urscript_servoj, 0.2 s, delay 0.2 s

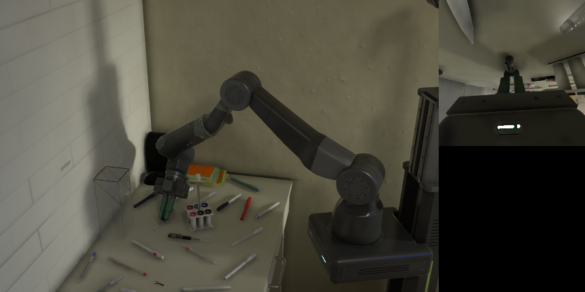R joints 34 67 56 47 70 62, 625 -254 16, 33 61 -72, -88 48 0, 9. Torso joints 416. Base. Camera 630 1256 977, -12 -90 -43, -99 13 -1
servoj([0.5990, 1.1753, 0.9792, 0.8185, 1.2239, 1.0826])
rq_move(235)
set_torso([0.416])
set_base([0.000, 0.000, 0.0000])

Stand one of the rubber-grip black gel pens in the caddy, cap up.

servoj([0.5774, 1.1023, 1.0083, 0.7595, 1.2280, 1.1399])
rq_move(255)
